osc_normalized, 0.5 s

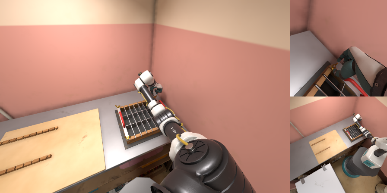R 477 -614 102, 0 0 -100, -12 -99 0, 17, tips 15 24 124, 15 69 125, 7 44 73, -10 40 66, -22 39 59. Base. Head -45 38. Camera 67 -67 629, 53 -56 -64, -71 -70 2

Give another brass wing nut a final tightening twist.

[0.003, 0.000, 0.239, 0.000, 0.000, 0.000, 0.66, 0.000, 0.000, 0.000, 0.000, 0.000, 0.000, -0.006, -0.001, 0.005, 0.000, 0.000, 0.000, 0.000, 0.000, 0.000, 0.000, 0.000, 0.000, 0.000, 0.000]
